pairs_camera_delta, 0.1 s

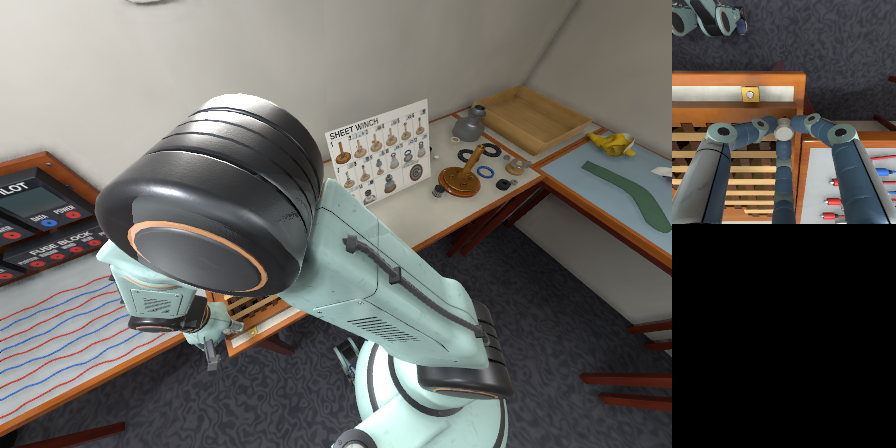R -285 274 581, 0 55 83, -100 -1 0, 18, tips 0 -17 146, 14 9 147, -15 9 146. Base. Camera 693, 0 -55 -83

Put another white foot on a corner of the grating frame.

position x=-2 y=+4 z=+4 rotation rx=-0.5 ry=-0.4 rz=+0.3 grip=-15 thumb thumb_x=+0 thumb_y=+4 thumb_z=-2 index index_x=-6 index_y=-4 index_z=-3 middle middle_x=+6 middle_y=-3 middle_z=-3 | base forward=+0 left=+0 turn_left=+0.0
